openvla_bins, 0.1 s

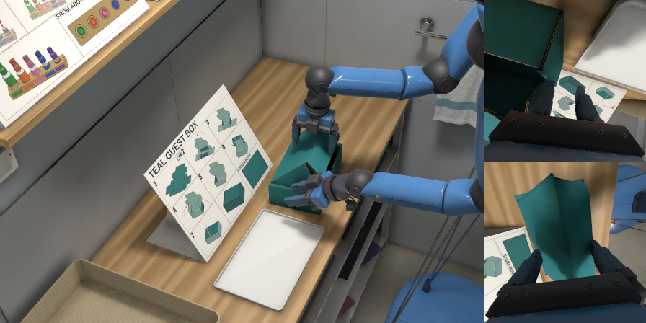R 200 -45 1793, 1 74 67, 93 24 -28, 92. L 140 91 1738, -69 16 71, -42 71 -57, 40. Base. Camera 1309, -6 -75 -66

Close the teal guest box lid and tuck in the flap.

127 131 131 127 129 127 250 128 128 128 128 128 128 109 128 128 128
